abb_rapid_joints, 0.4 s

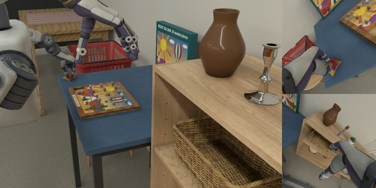R joints 52 132 -3 130 131 -75 27, 278 -332 419, 0 0 -100, 100 0 0, 96, tips 15 -12 123, 21 106 124, 4 106 125, -13 107 122, -28 104 102. L joints 76 114 -103 99 112 -29 -31, 327 625 25, 0 0 -100, -100 0 0, 1, tips 15 -35 125, 16 -58 125, 6 -44 73, -10 -40 65, -21 -39 58. Torso joints 600. Camera 108 -967 624, 34 84 -42, 93 -37 0
T_ROB_R: MoveAbsJ [51.5,132.0,-3.2,129.7,130.9,-75.4,27.3], vmax, fine, tool0;
T_ROB_R: g_MoveTo 96.0;
T_ROB_R: Set_thumb [15.0,-12.1,123.1];
T_ROB_R: Set_index [21.1,105.7,124.2];
T_ROB_R: Set_middle [3.9,106.3,125.3];
T_ROB_R: Set_ring [-12.5,106.7,121.6];
T_ROB_R: Set_little [-28.1,104.4,102.2];
T_ROB_L: MoveAbsJ [75.8,113.7,-103.4,99.1,112.0,-28.8,-30.6], vmax, fine, tool0;
T_ROB_L: g_MoveTo 0.8;
T_ROB_L: Set_thumb [14.8,-35.3,124.5];
T_ROB_L: Set_index [15.7,-58.4,125.3];
T_ROB_L: Set_middle [6.4,-43.8,72.6];
T_ROB_L: Set_ring [-9.9,-40.3,64.5];
T_ROB_L: Set_little [-21.3,-39.5,58.1];
Set_torso [599.7];

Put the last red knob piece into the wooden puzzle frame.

T_ROB_R: MoveAbsJ [51.6,132.0,-3.3,129.7,130.9,-75.4,27.3], vmax, fine, tool0;
T_ROB_R: Set_thumb [14.9,-12.0,123.1];
T_ROB_R: Set_index [21.1,105.6,124.3];
T_ROB_R: Set_ring [-12.6,106.7,121.6];
T_ROB_L: MoveAbsJ [74.2,115.2,-99.6,101.6,109.9,-30.5,-27.2], vmax, fine, tool0;
T_ROB_L: g_MoveTo 0.0;
T_ROB_L: Set_thumb [15.7,-45.3,121.6];
T_ROB_L: Set_index [16.7,-50.0,122.5];
T_ROB_L: Set_middle [6.5,-43.8,68.8];
T_ROB_L: Set_ring [-9.9,-40.2,60.6];
T_ROB_L: Set_little [-21.0,-40.0,54.5];
